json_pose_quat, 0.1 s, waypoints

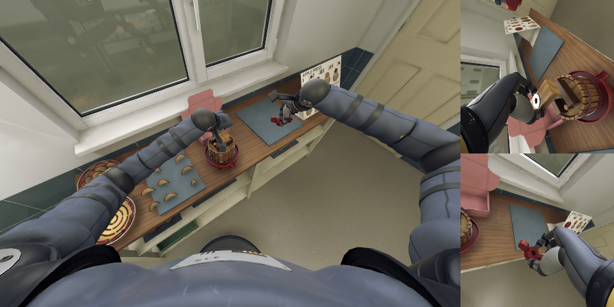R 596 -212 308, 0 0 -100, 100 -5 -1, 12, tips 18 28 124, 18 66 125, 6 45 63, -10 43 56, -22 42 51. L 599 55 240, 38 31 -87, -60 80 3, 18, tips 14 -24 124, 15 -69 125, 7 -45 62, -10 -43 56, -22 -42 51. Base. Camera 123 1 752, 57 1 -82, 1 -100 0
{"right": {"position": [0.596, -0.212, 0.308], "rotation": [0.002, -0.724, -0.690, 0.001], "gripper": 0.012, "thumb": [0.018, 0.028, 0.124], "index": [0.018, 0.066, 0.125], "middle": [0.006, 0.045, 0.063], "ring": [-0.010, 0.043, 0.056], "little": [-0.022, 0.042, 0.051]}, "left": {"position": [0.599, 0.055, 0.240], "rotation": [0.237, -0.301, 0.919, 0.093], "gripper": 0.018, "thumb": [0.014, -0.024, 0.124], "index": [0.015, -0.069, 0.125], "middle": [0.007, -0.045, 0.062], "ring": [-0.010, -0.043, 0.056], "little": [-0.022, -0.042, 0.051]}, "base": [0.000, 0.000, 0.000]}

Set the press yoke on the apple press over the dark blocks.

{"right": {"position": [0.595, -0.211, 0.308], "rotation": [0.006, -0.729, -0.685, 0.002], "gripper": 0.000, "thumb": [0.020, 0.054, 0.114], "index": [0.020, 0.040, 0.115], "ring": [-0.010, 0.044, 0.056]}, "left": {"position": [0.614, 0.055, 0.225], "rotation": [0.238, -0.299, 0.919, 0.093], "gripper": 0.003, "thumb": [0.018, -0.051, 0.115], "index": [0.019, -0.041, 0.115], "little": [-0.021, -0.040, 0.052]}}
